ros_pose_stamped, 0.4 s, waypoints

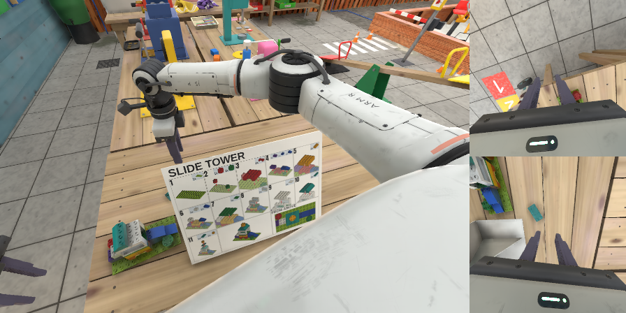R 575 -69 144, 0 0 -100, 93 -36 0, 39. L 397 335 104, 0 0 -100, 93 -37 0, 40. Base. Head -29 50. Camera 138 -38 610, 56 -31 -77, -48 -88 0
right_pose: {position: {x: 0.5747, y: -0.0694, z: 0.1436}, orientation: {x: -0.826, y: -0.564, z: -0.002, w: 0.001}}
right_gripper: {position: 0.0393}
left_pose: {position: {x: 0.3967, y: 0.3349, z: 0.1039}, orientation: {x: -0.826, y: -0.563, z: 0.000, w: 0.003}}
left_gripper: {position: 0.0396}
base: {forward: 0.0000, left: 0.0000, turn_left: 0.000}
head: {pan: -0.502, tilt: 0.876}

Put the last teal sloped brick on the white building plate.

right_pose: {position: {x: 0.5739, y: -0.0667, z: 0.1436}, orientation: {x: -0.825, y: -0.564, z: -0.006, w: 0.002}}
left_pose: {position: {x: 0.3967, y: 0.3363, z: 0.1036}, orientation: {x: -0.829, y: -0.560, z: -0.002, w: 0.001}}
base: {forward: 0.0000, left: 0.0000, turn_left: -0.031}
